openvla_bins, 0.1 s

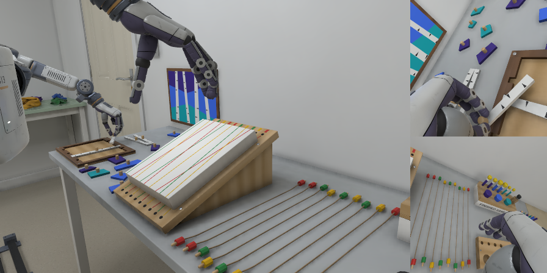R -52 -70 511, 5 96 27, 97 -11 22, 96, tips 15 -12 123, 21 106 124, 4 106 125, -13 107 122, -28 104 102. L -401 -17 1400, 5 96 27, -100 3 7, 5, tips 15 -36 124, 23 -56 125, 6 -56 126, -10 -41 64, -21 -39 58. Base. Camera 397, -5 -96 -27

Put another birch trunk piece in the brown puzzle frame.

128 128 128 128 128 128 255 128 128 128 128 128 128 128 128 128 128 128 128 128 128 128 118 130 122 129 156 136 4 128 128 128 128 128 128 128 128 128 128 128 128 128 128 128 128 128 128
